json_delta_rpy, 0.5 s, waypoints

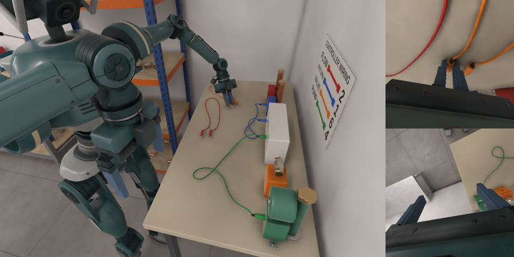R 375 -181 352, 0 0 -100, 0 100 0, 110. L 316 594 15, 35 -26 -90, 60 80 0, 14. Base. Camera 606 -385 663, -37 69 -62, 90 42 -8

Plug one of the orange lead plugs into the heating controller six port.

{"right": {"position": {"x": 0.9, "y": 0.7, "z": -1.0}}, "left": {"position": {"x": 29.5, "y": -63.5, "z": 50.0}, "rotation": {"roll": -0.4, "pitch": 0.2, "yaw": 8.1}, "grip": 0.00}, "base": {"forward": 0.1, "left": 0.1, "turn_left": 0.0}}
